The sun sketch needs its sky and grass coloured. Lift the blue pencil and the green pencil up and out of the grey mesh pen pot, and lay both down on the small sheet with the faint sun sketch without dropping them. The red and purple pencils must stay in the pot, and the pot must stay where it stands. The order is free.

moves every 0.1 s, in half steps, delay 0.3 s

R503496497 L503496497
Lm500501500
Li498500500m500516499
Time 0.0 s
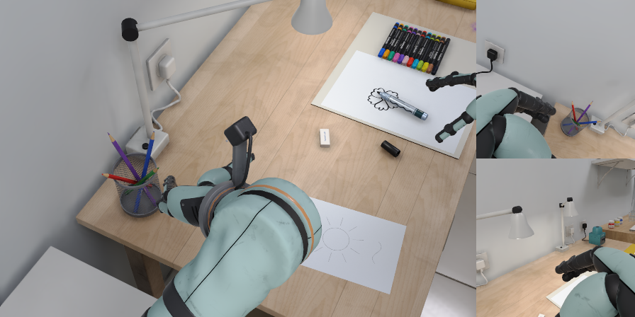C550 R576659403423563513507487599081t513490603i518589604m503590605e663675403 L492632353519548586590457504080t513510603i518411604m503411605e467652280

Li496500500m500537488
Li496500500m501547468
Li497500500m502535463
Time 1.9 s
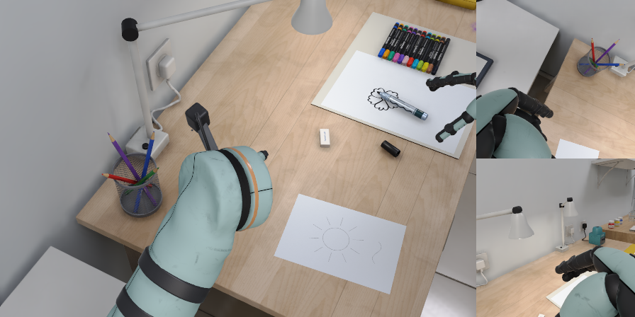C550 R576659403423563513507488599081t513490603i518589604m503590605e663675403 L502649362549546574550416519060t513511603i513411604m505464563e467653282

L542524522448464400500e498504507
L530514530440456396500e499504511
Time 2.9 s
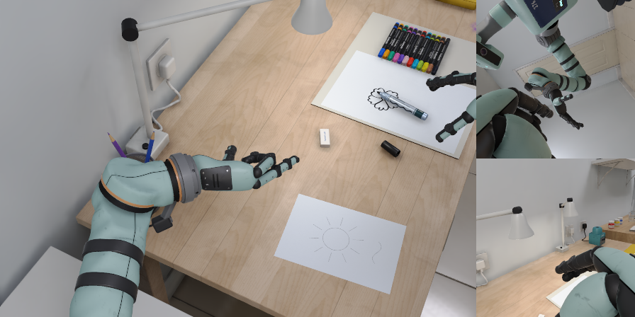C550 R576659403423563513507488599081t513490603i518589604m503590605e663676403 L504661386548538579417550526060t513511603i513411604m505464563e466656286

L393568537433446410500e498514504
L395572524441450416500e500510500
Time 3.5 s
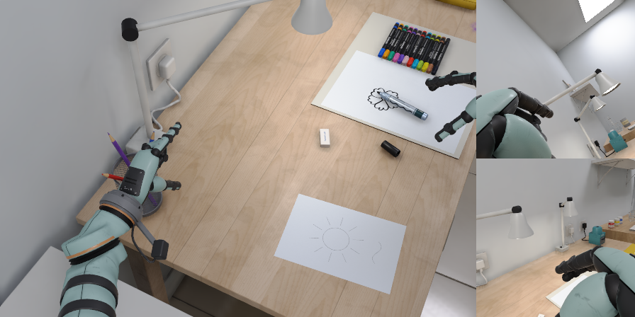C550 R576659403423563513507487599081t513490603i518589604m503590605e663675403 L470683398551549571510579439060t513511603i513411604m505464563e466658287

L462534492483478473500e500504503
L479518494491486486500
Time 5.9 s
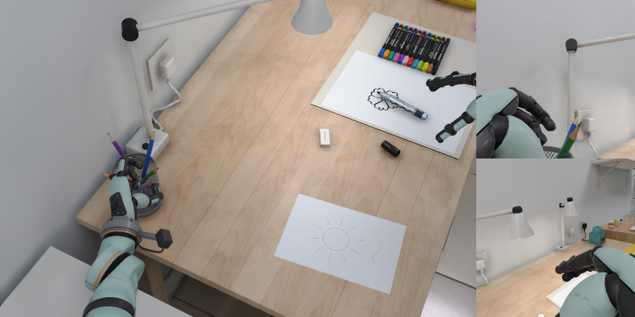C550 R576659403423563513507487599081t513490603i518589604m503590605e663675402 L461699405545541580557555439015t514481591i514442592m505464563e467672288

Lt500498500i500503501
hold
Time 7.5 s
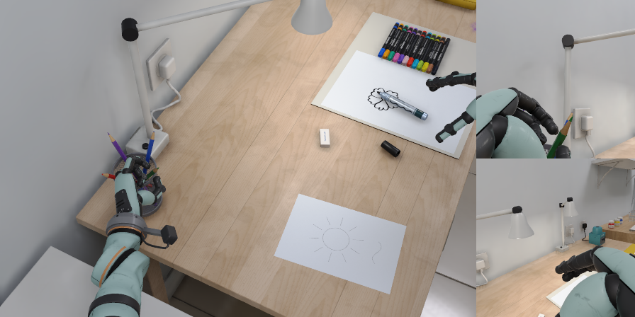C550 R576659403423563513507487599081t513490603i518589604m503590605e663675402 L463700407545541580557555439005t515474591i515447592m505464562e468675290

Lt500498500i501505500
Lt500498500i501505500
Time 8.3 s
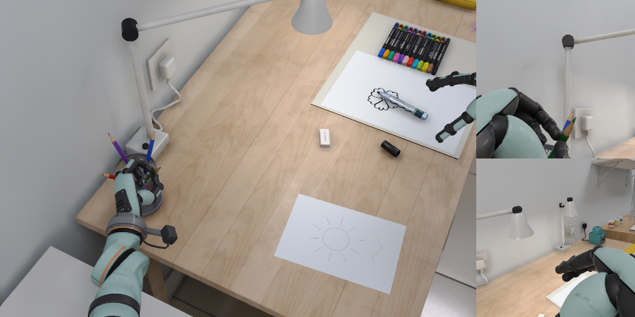C550 R576659403423563513507487599081t513490603i518589604m503590605e663675402 L463700407545541580557555439000t515470590i516454592m505464561e468675290

hold
Lm500500497
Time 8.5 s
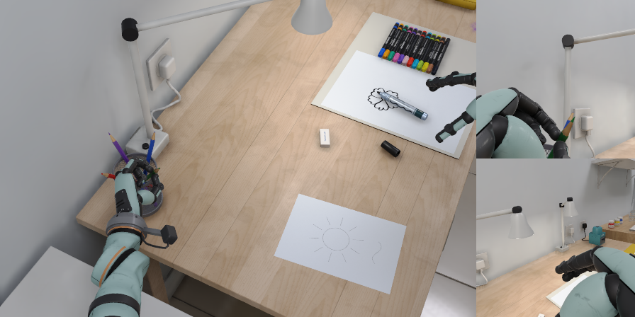C550 R576659403423563513507488599081t513490603i518589604m503590605e663675402 L463700407545541580557555439000t515470590i516454592m505464560e468675290

L504494499
L509484495
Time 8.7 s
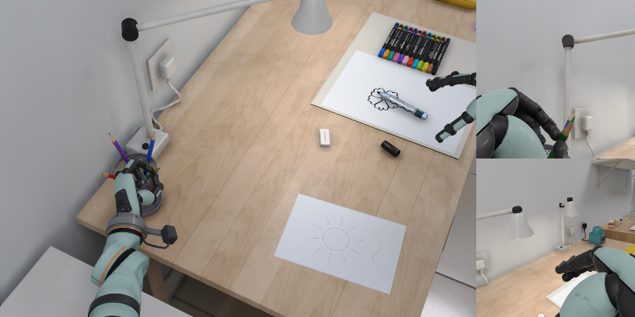C550 R576659403423563513507487599081t513490603i518589604m503590605e663675402 L463700407545541580557555439000t515470590i516454592m505464558e468675290

L515472490m500500497
L523458486
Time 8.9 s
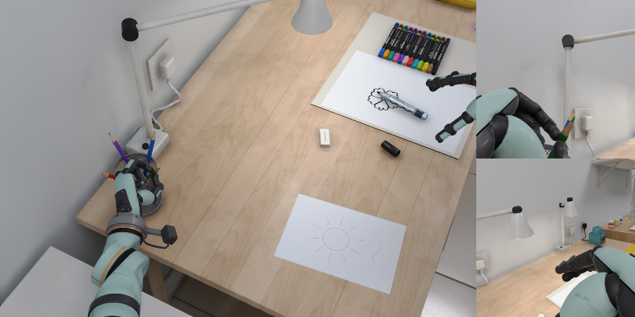C550 R576659403423563513507487599081t513490603i518589604m503590605e663675402 L463700407545541580557555439000t515470590i516454592m505464556e468675290

L530446483
L536438481
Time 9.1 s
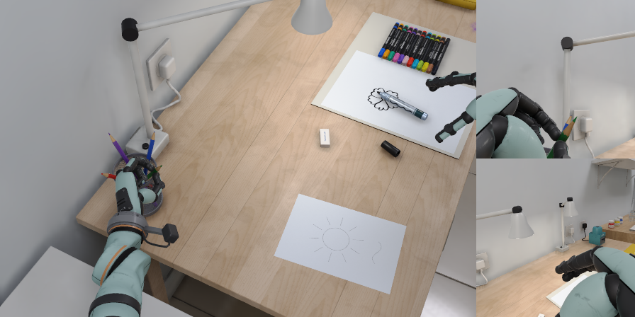C550 R576659403423563513507488599081t513490603i518589604m503590605e663675402 L464697407545541580557555439000t515470590i516455592m505464556e468674288

L539434481m500499499
L539432481
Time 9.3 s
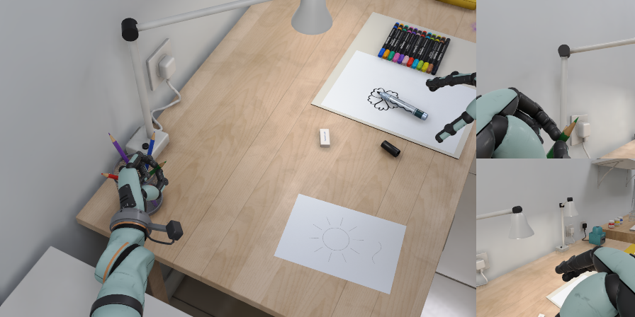C550 R576659403423563513507488599081t513490603i518589604m503590605e663675402 L467692405545541580557555439000t515470590i516455591m505464554e468673285

R502498499 L535434479
L527446483
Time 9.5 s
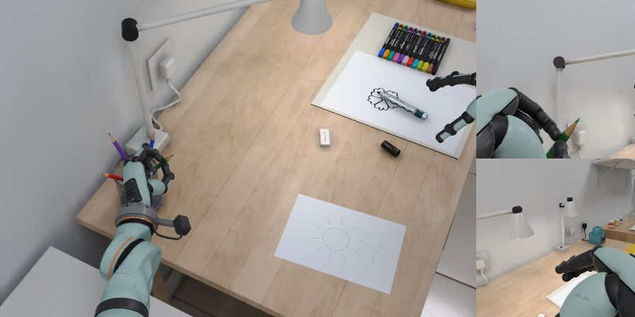C550 R576659403423563513507487599081t513490603i518589604m503590605e663675402 L471685403545541579557555439000t515470590i516455591m505464553e470679281

L521460488
L515476493
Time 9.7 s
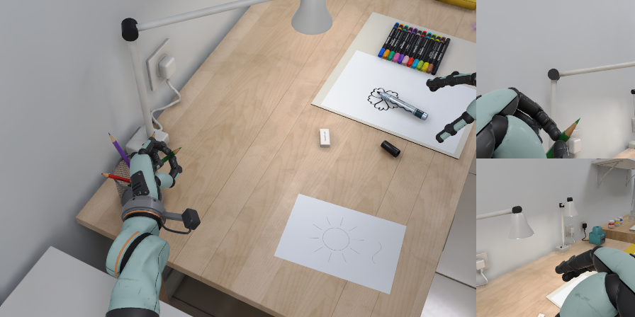C550 R576659403423563513507488599081t513490603i518589604m503590605e663676402 L474678401545541580558555439000t515470590i516455591m505463553e473689280

hold
hold
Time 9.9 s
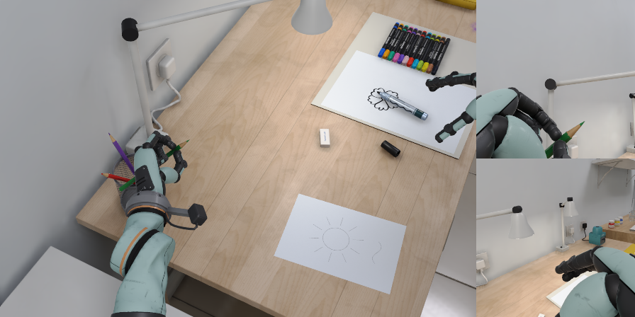C550 R576659403423563513507488599081t513490603i518589604m503590605e663676402 L476674399545541580558555439000t515470590i516455591m505463553e474691280

L502496499
hold
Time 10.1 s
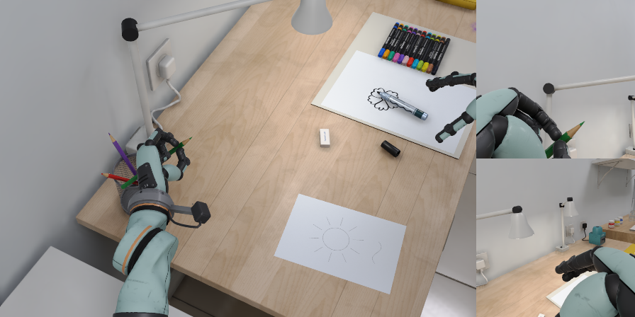C550 R576659403423563513507488599081t513490603i518589604m503590605e663676402 L477673399545541580557555440000t515470590i516455591m505463553e474691280

L506496498
L523498496
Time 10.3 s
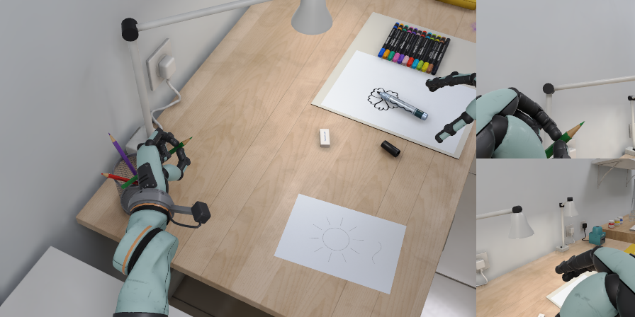C550 R576659403423563513507488599081t513490603i518589604m503590605e663676402 L477673399545541580557555440000t515470590i516455591m505463553e474691280

L542500494500502503500
L563500492496508508500
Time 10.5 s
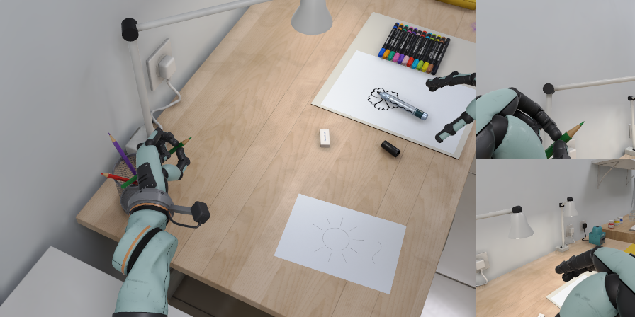C550 R576659403423563513507487599081t513490603i518589604m503590605e663676402 L477673399545541580557555439000t515470590i516455591m505463553e474691280

L582500489492516515500
L589504488488520517500
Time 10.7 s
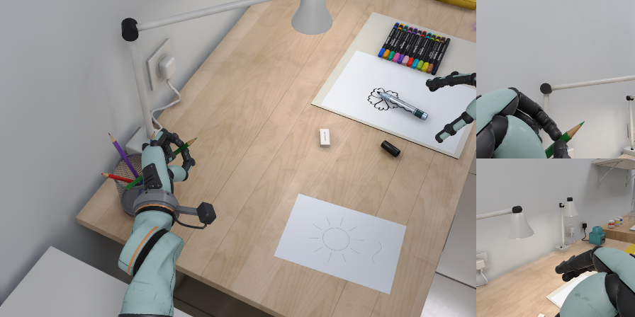C550 R576659403423563513507488599081t513490603i518589604m503590605e663676402 L481674399545541579557556439000t515470590i516455591m505463553e476695281

L586508488487522521500
L583514491485526523500
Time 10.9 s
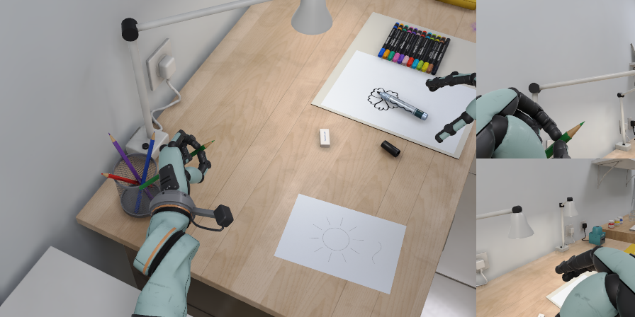C550 R576659403423563513507488599081t513490603i518589604m503590605e663676402 L490674397547546575550557435000t515470590i516455591m505463553e476695281

L582520492485526523500
L580526491485524523500
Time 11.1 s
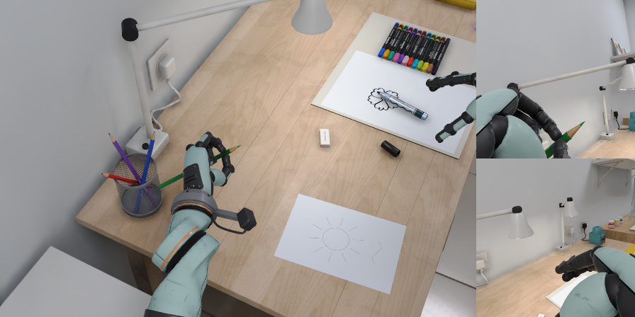C550 R576659403423563513507487599081t513490603i518589604m503590605e663676402 L500676396548553569540557428000t515470590i516455591m505463553e474692281

L578532490486526524500
L576536492486526524500
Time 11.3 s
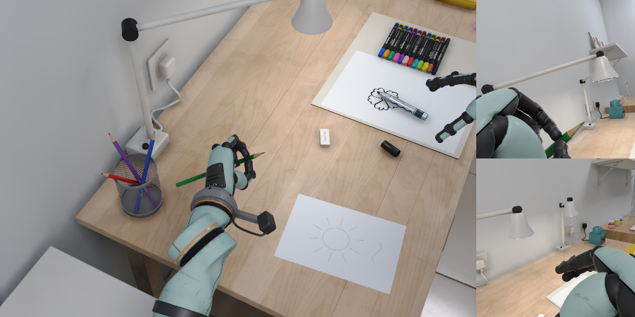C550 R576659403423563513507487599081t513490603i518589604m503590605e663676402 L508679395550561562528556422000t515470590i516455591m505463553e472688283

L576540492485526523500
L573542491485524523500
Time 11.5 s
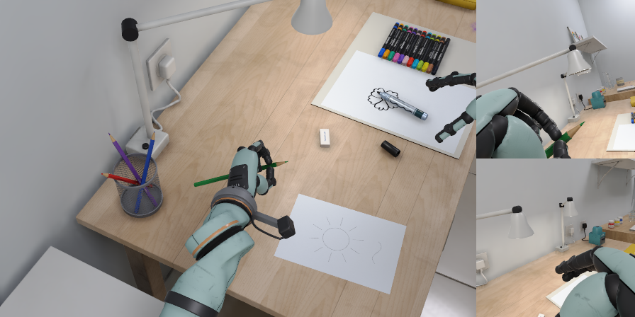C550 R576659403423563513507487599081t513490603i518589604m503590605e663676402 L517683394549569554516554417000t515470590i516455591m505463553e471685286

L570544491485524523500
L569546492485526523500
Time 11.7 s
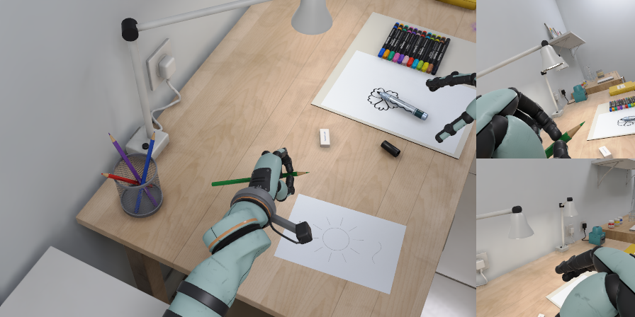C550 R576659403423563513507487599081t513490603i518589604m503590605e663675402 L525688393547575545503550413000t515470590i516455591m505463553e470683290

L570546491485526523500
L570548491485524523500
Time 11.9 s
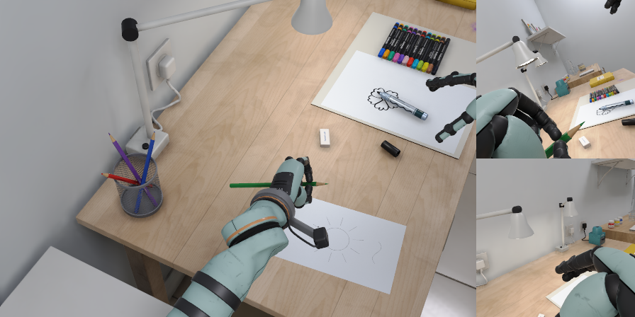C550 R576659403423563513507487599081t513490603i518589604m503590605e663675402 L533693392544582537492545411000t515470590i516455591m505463553e470683295

L572548493485524523500
L572550493485524523500
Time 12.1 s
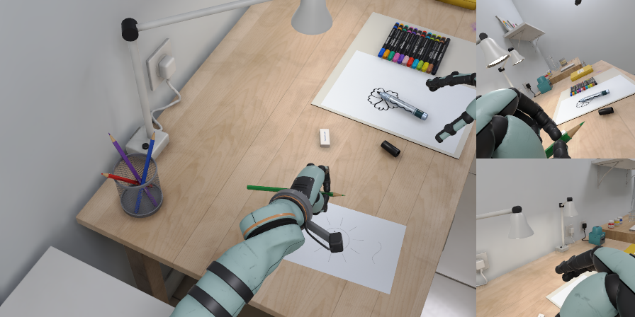C550 R576659403423563513507487599081t513490603i518589604m503590605e663675402 L540699391540587528479539410000t515470590i516455591m505463553e471684302

L569554492488522520500
L556556492492516515500
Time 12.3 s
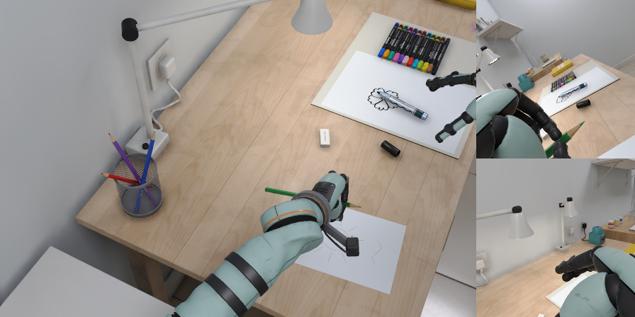C550 R576659403423563513507487599081t513490603i518589604m503590605e663675402 L548705390534592520468532411000t515470590i516455591m505463553e473686310

L539558494495508509500
L520550496
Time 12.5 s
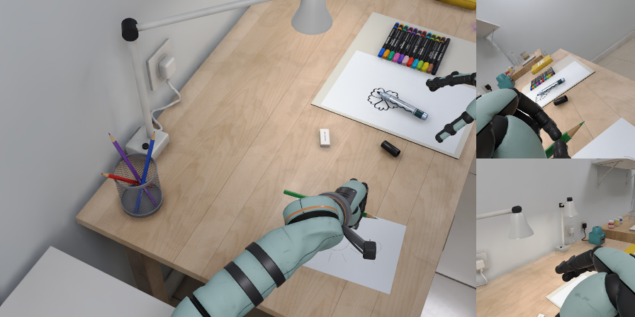C550 R576659403423563513507487599081t513490603i518589604m503590605e663675402 L555712389528595513458525413000t515470590i516455591m505463553e477690317

L507538496
L503530497e511526488
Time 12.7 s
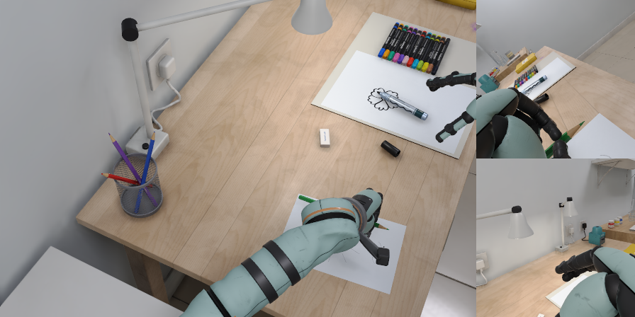C550 R576659403423563513507488599081t513490603i518589604m503590605e663675402 L560719388525596510454521414000t515470590i516455591m505463553e480694319

L500526497e510522490
L500514497e503512495
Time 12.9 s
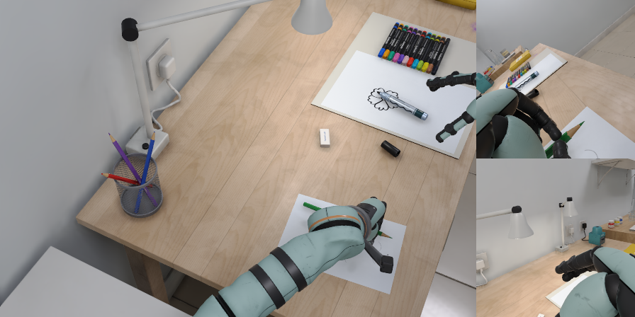C550 R576659403423563513507487599081t513490603i518589604m503590605e663675402 L561724388525596510454521414000t515470590i516455591m505463553e482697318

L502502499e503504500
hold
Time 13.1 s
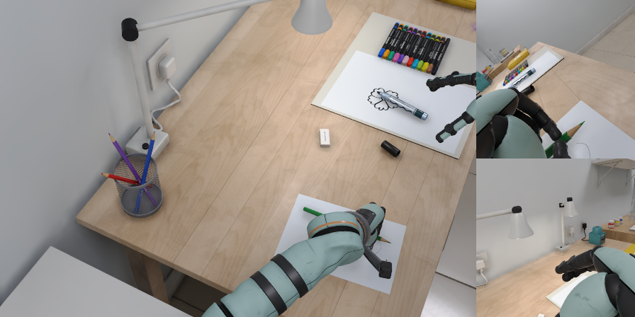C550 R576659403423563513507488599081t513490603i518589604m503590605e663675402 L561727388525596510454521414000t515470590i516455591m505463553e483700317

hold
hold
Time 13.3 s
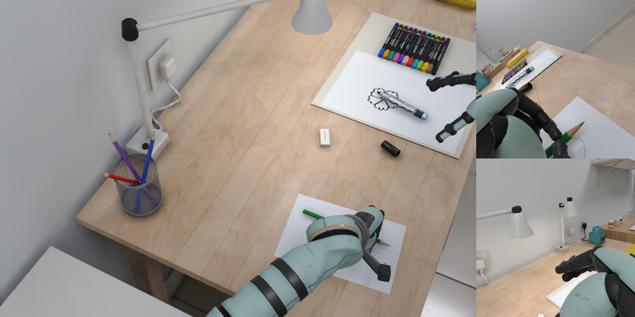C550 R576659403423563513507488599081t513490603i518589604m503590605e663675403 L561728388525596510454521414000t515470590i516455591m505463553e483700317

hold
hold
L499498498
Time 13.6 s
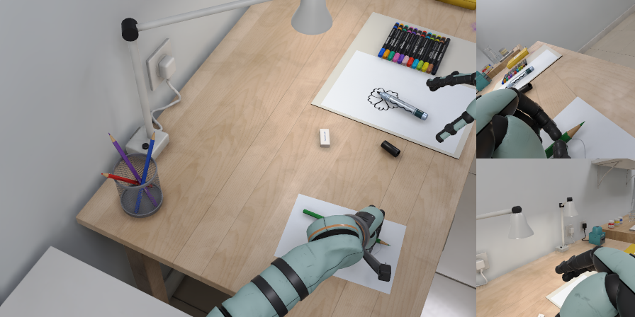C550 R576659403423563513507488599081t513490603i518589604m503590605e663675402 L561728388525596510454521414000t515470590i516455592m505463553e483700317

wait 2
Lt500495498
Lt500498499i500502499
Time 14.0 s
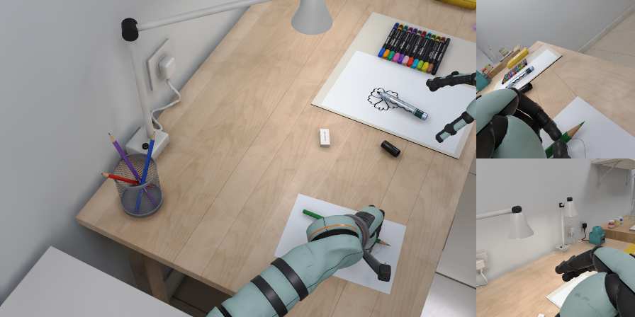C550 R576659403423563513507488599081t513490603i518589604m503590605e663675402 L561728388525596510454521414000t515470590i516455592m505463553e483700316

Lt500501500i500499500
hold
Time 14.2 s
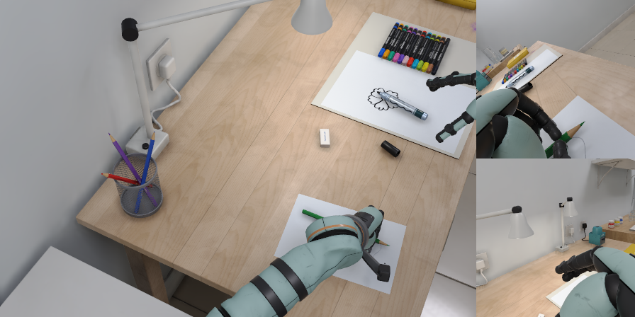C550 R576659403423563513507488599081t513490603i518589604m503590605e663675402 L560728388525596510454521414000t515470590i516455592m505463553e483700316

Lt500502500i500498500
Lt500503500i500497500
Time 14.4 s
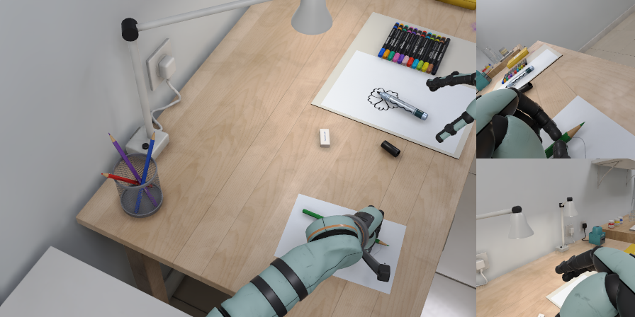C550 R576659403423563513507488599081t513490603i518589604m503590605e663675402 L560728388525596510454521414000t515470590i516455592m505463553e483700316

Li499495500m500501504
Lt500501500m500500505
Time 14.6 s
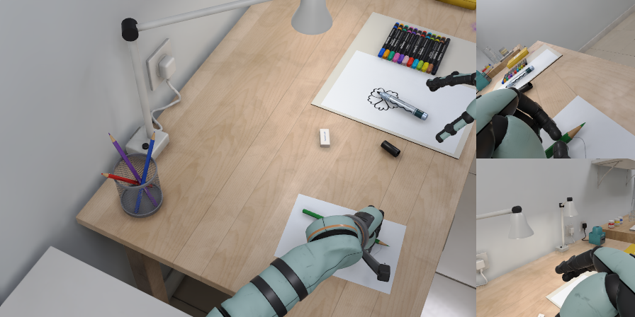C550 R576659403423563513507488599081t513490603i518589604m503590605e663675402 L561728388525596510454521414000t515471590i516454592m505463553e483700316

Lm500500505
Lm500500505
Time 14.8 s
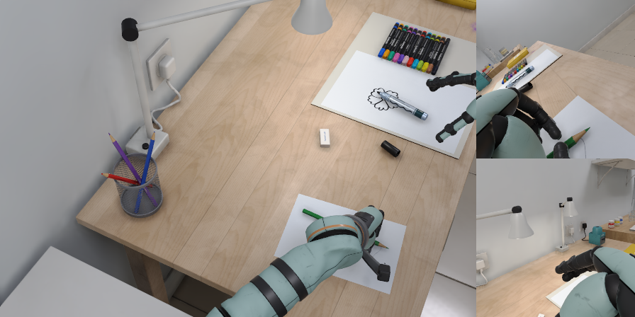C550 R576659403423563513507488599081t513490603i518589604m503590605e663675402 L561728388525596510454521414003t515473590i515451592m505463554e483700316

L500494500t500502501i500498500m500500505
L499480498t499505501i499495500m500501503
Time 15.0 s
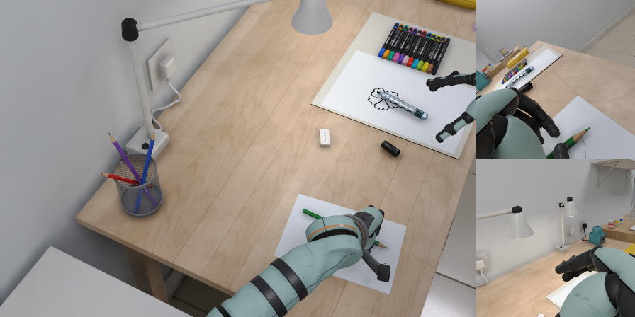C550 R576659403423563513507488599081t513490603i518589604m503590605e663675402 L561728388525596510454521414004t515473590i515449592m505463557e483700316

L497464497t500505501m500500502
L495450497501502502500t500503500
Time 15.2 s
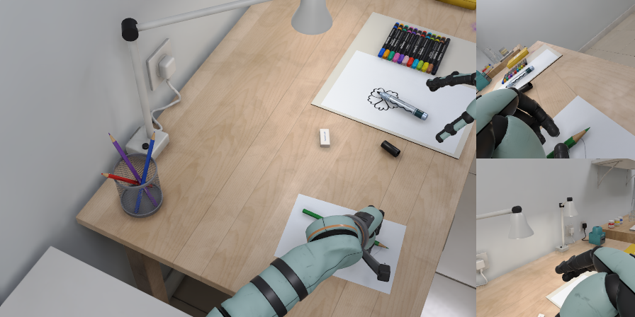C550 R576659403423563513507488599081t513490603i518589604m503590605e663675402 L560728388525596510454521414004t515473590i515448592m505464560e483700317

L489442499503504503500
L477444501504508507500
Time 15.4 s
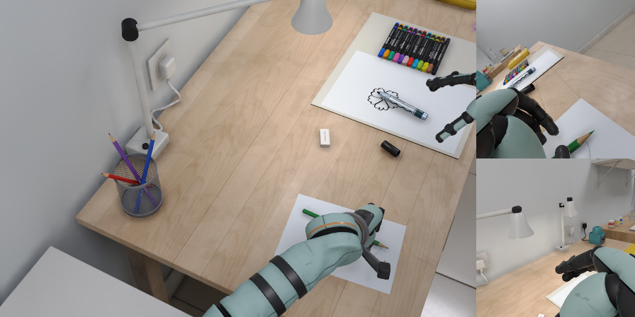C550 R576659403423563513507488599081t513490603i518589604m503590605e663675402 L560724388525596510454521414009t514477591i514445592m505464562e482698317

L463450505507510512500
L448458506510516518500
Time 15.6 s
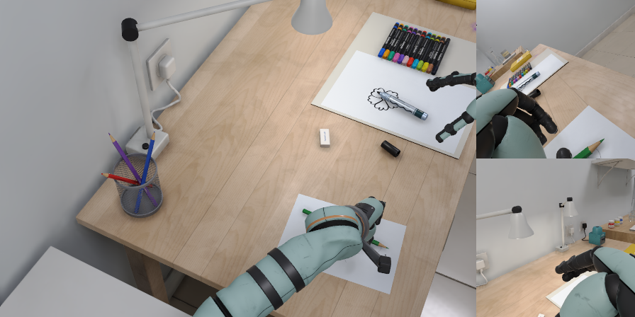C550 R576659403423563513507487599081t513490603i518589604m503590605e663675402 L559718388524597511453521414011t514478591i514444592m505464562e480693319

L440462509512520521500
L434468511515522524500
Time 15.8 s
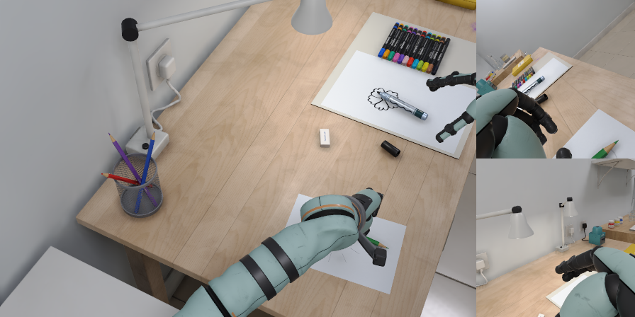C550 R576659403423563513507488599081t513490603i518589604m503590605e663675402 L554713389520597512449521417011t514478591i514444592m505464562e476687319

L431474511515522527500
L430476509515522527500
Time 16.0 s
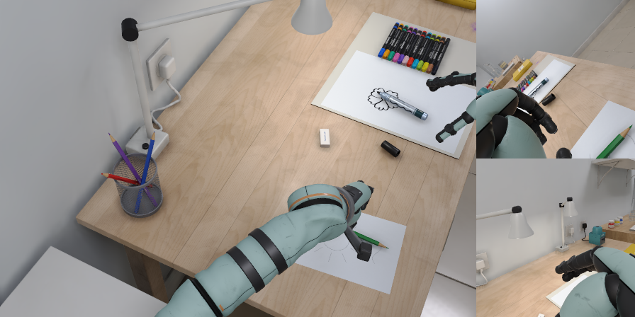C550 R576659403423563513507488599081t513490603i518589604m503590605e663675402 L547709390513598516441520422011t514478591i514444592m505464562e473680317

L430476509516522526500
L428478510516522526500e491478476
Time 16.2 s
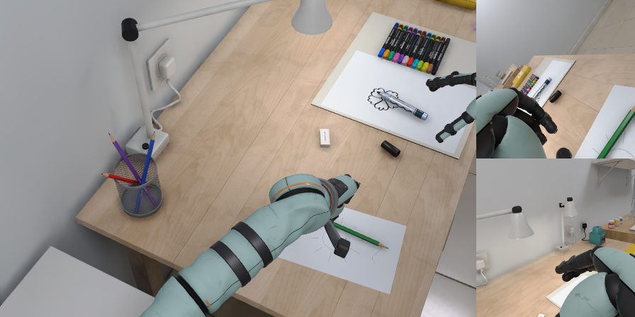C550 R576659403423563513507488599081t513490603i518589604m503590605e663675402 L539706392505598521432518429011t514478591i514444592m505464562e471675314

L429478512515522527500
L429478512515522527500
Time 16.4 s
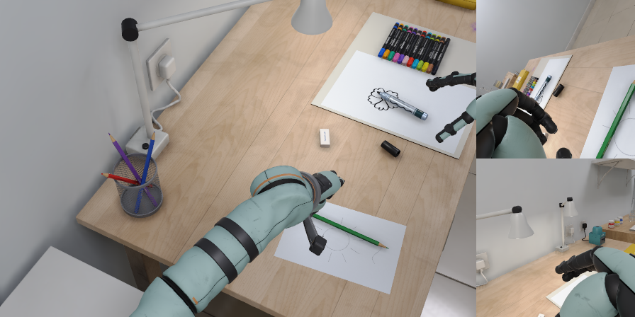C550 R576659403423563513507488599081t513490603i518589604m503590605e663675402 L531703393497596527425516436011t514478591i514444592m505464562e469670310

L428478510515522527500
L430478509515522527500
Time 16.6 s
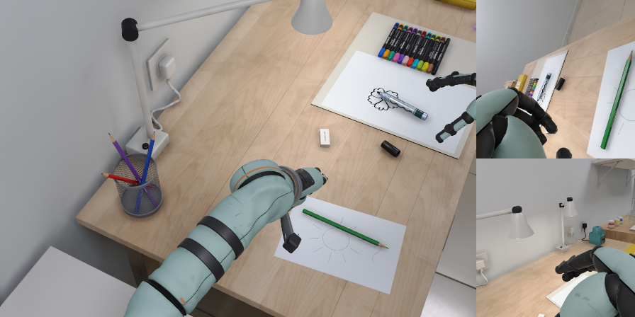C550 R576659403423563513507488599081t513490603i518589604m503590605e663676403 L522701395490594533418511444011t514478591i514444592m505464562e468668307

L430478509515522527500
L428478510516522526500
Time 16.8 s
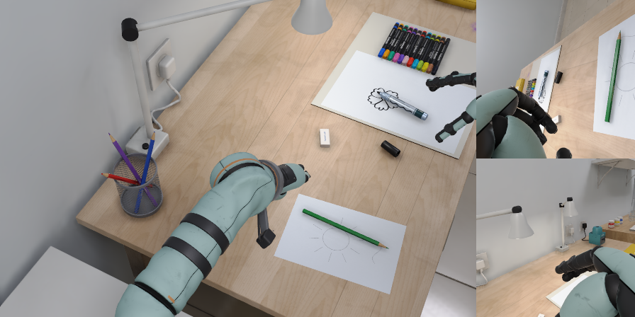C550 R576659403423563513507488599081t513490603i518589604m503590605e663675403 L514699396484591539413506452011t514478591i514444592m505464562e467666305

L428478510516522526500
L431478511515522527500
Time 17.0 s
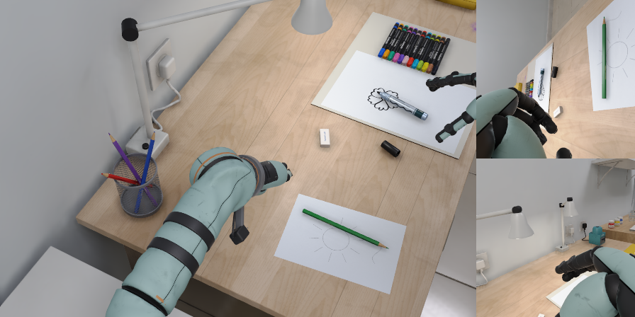C550 R576659403423563513507487599081t513490603i518589604m503590605e663675403 L506697398479586546409500460011t514478591i514444592m505464562e467664302

L428478510515522527500
L428478510515522527500
